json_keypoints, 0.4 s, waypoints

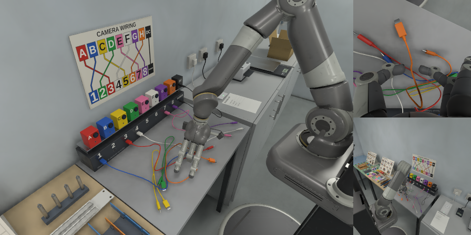R 415 255 887, 1 14 -99, -46 88 12, 31, tips 0 -28 158, 30 125 157, 0 26 160, -30 124 157. Base. Camera 1 725 1558, 59 -54 -60, -67 -75 1
{"arm": {"points": [413.7, 237.7, 1005.9, 426.3, 232.5, 884.1, 403.1, 277.1, 890.3], "thumb": [0.0, -28.2, 157.9], "index": [30.3, 124.8, 156.9], "middle": [0.0, 25.7, 160.1], "ring": [-30.3, 124.2, 157.2]}, "base": [0.0, 0.0, 0.000]}

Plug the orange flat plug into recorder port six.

{"arm": {"points": [411.4, 236.9, 1051.5, 424.1, 231.1, 929.7, 402.3, 276.2, 935.7], "thumb": [0.0, -27.7, 157.9], "index": [30.3, 124.8, 157.1], "middle": [0.0, 24.6, 160.2], "ring": [-30.3, 124.5, 156.9]}, "base": [0.2, 0.0, 0.000]}
